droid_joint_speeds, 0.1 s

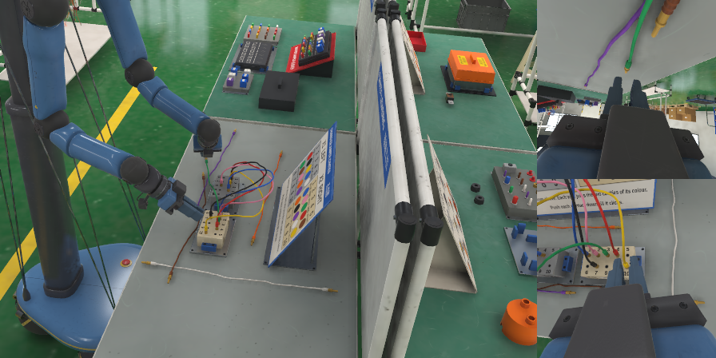R joints 26 -14 104 34 -53 -48, 484 -304 128, 74 13 -65, 17 -98 0, 13. L joints -29 15 62 -29 -106 -47, 420 147 54, -16 63 -76, -97 -26 0, 16. Torso joints 806. Base. Camera 776 -1648 1189, -6 83 -56, 99 11 6

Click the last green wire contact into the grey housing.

[0.36, 0.19, 0.02, 0.13, -0.38, -0.20, 0.83, 0.00, -0.02, 0.04, 0.00, -0.01, -0.01, 0.83, 0.000, 0.000, 0.000, 0.00]
